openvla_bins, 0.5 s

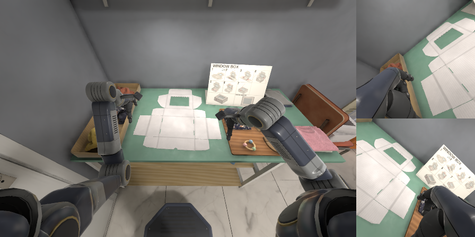R 215 38 556, 0 66 75, 0 -75 66, 72, tips 15 -12 123, 16 104 124, 6 45 79, -10 40 75, -21 38 76. L -230 -34 624, 0 66 75, 0 75 -66, 72, tips 15 12 123, 15 -106 124, 6 -44 75, -10 -40 66, -22 -39 60. Base. Head 0 49. Camera 662, 0 -66 -75

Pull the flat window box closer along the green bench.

129 123 140 126 128 128 149 128 137 130 128 119 129 128 128 128 128 128 128 128 128 126 128 125 139 126 129 129 149 128 119 130 128 137 129 128 128 128 128 128 128 128 128 128 128 128 128 128 128
